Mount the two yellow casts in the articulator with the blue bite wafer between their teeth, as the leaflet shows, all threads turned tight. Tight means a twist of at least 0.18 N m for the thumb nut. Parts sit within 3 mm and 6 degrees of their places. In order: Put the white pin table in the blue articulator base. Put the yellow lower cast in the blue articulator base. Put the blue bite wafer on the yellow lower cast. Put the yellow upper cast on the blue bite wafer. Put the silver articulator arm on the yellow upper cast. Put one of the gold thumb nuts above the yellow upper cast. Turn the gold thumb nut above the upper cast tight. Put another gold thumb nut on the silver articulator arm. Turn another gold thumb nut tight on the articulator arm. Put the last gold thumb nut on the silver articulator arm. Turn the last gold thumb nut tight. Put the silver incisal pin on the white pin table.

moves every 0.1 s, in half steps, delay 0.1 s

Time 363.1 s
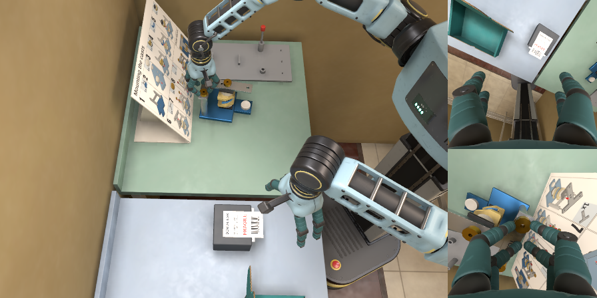C561 R486748441500600500405500469019t518483631i519519631m481508627r481494627e547645445 L538688317500600500456500590111t519566631i519434631m481434631r481566631e607644284

Rr500504498
Rm500496498
Rt500509498i500487496m500497499r500503499
R502496499500498500500t500503500i500496499m500499500r500501500
R502496499500494500500t500499500i500501500m500501500r500499500
R502498499500488500500t500497499i500503500m500503500r500497500
R501498498500484500500t500495499i500505500m500505500r500495500
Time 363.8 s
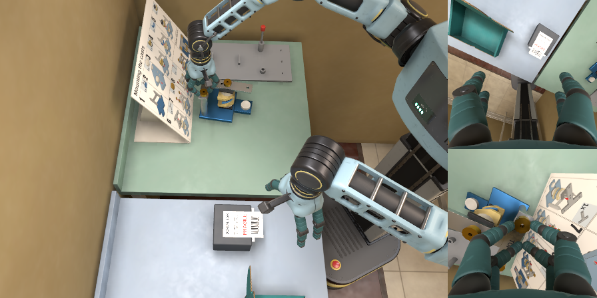C561 R486748441500600500406500466023t518480631i519520631m481508628r481493627e547645445 L539688317500600500456500590111t519566631i519434631m481434631r481566631e608644284

R501498498500482500500t500494499i500506499m500511502r500488502
R502498499500482500500t500496500i500503500m500512503r500487503
Rt500499500m500511503r500489503
Rr500492502
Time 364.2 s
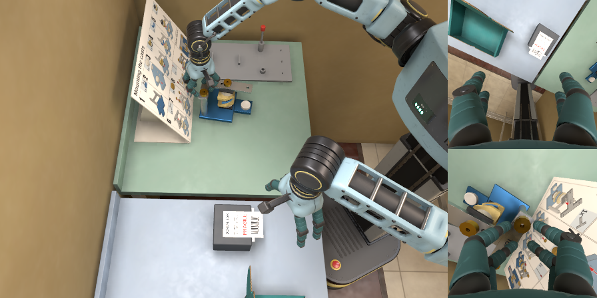C561 R486748441500600500410500457033t518475631i519525631m481519630r481481630e547646445 L538688317500600500456500590111t519566631i519434631m481434631r481566631e607644284

Rm500504501
R503498497
hold
hold
